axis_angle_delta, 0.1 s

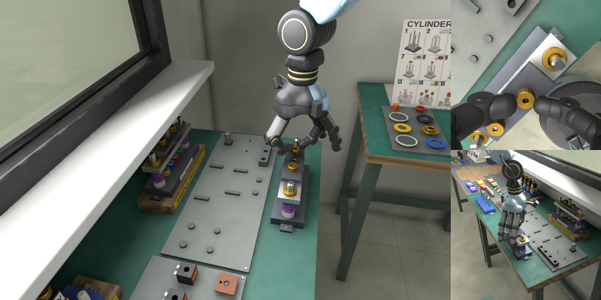R 726 -72 121, 0 1 -100, -68 -73 0, 17, tips 0 -22 158, 30 99 175, 0 18 160, -30 96 176. Camera 611 511 561, 37 -71 -60, -90 -42 -7

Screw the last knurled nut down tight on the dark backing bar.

position: 0.0 -0.1 0.0; rotation: 0.00 0.00 1.00 29.0; gripper: 2.1; thumb: 0.0 -0.3 0.0; index: 0.0 0.0 0.0; middle: 0.0 0.2 0.0; ring: 0.0 -0.1 0.0
